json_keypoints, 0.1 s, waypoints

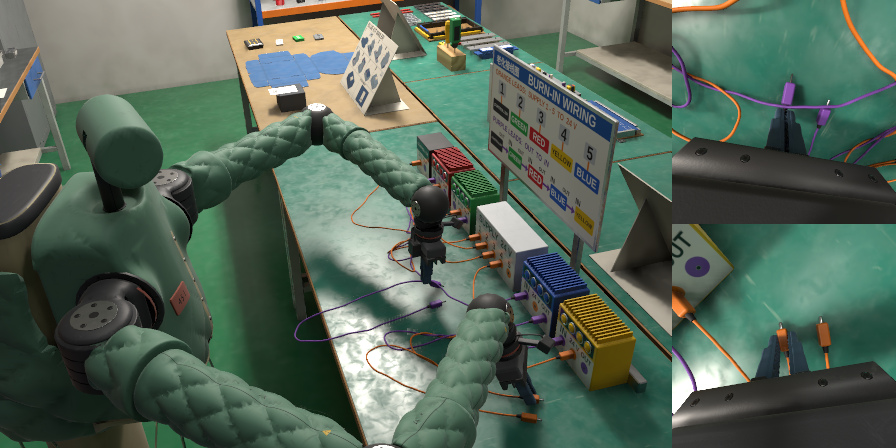R 841 -136 17, 41 -12 -91, -27 -96 0, 13. L 680 241 43, -5 -2 -100, 27 -96 0, 2. Camera 517 -1076 1024, -3 85 -52, 100 -1 -7
{"right": {"points": [792.4, -122.2, 125.5, 845.5, -120.4, 16.7, 836.6, -151.9, 16.8]}, "left": {"points": [685.7, 243.4, 162.4, 682.8, 230.6, 42.6, 676.7, 251.9, 42.5]}}

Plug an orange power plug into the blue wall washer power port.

{"right": {"points": [792.8, -122.3, 125.9, 844.3, -126.5, 17.2, 838.8, -145.7, 17.2]}, "left": {"points": [691.9, 243.9, 165.3, 676.5, 229.8, 46.7, 671.1, 249.1, 46.9]}}
